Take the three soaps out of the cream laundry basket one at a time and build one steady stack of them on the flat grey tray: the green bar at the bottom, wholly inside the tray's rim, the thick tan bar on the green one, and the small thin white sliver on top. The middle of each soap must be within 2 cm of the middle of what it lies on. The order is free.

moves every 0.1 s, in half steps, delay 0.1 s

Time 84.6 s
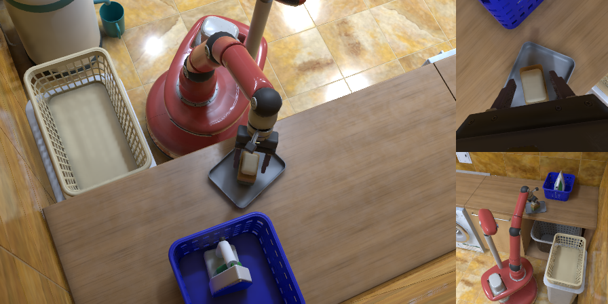C570 R554882375491587452401499517069e535881471

R500488504496500500500
R499474509492500502517
R499468516483500504500
R499472521473498504517
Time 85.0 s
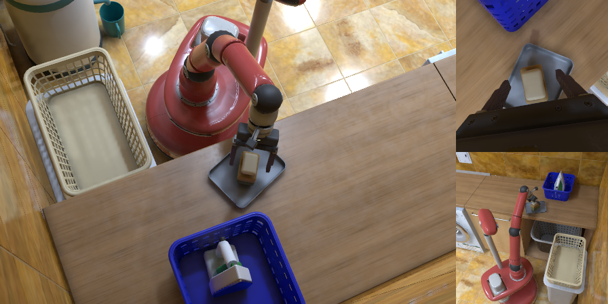C570 R555879376490584447401499517096e534879474

R500470533469498504500
R504462545469500504500
R511458550473500504500
R511456553476500504500
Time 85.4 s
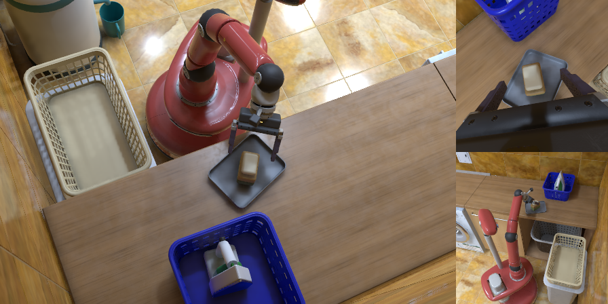C570 R556872384488571430401499516110e528875491

R508462546479502503500
R505472537486502503500
R503484518492500502500
R500492507
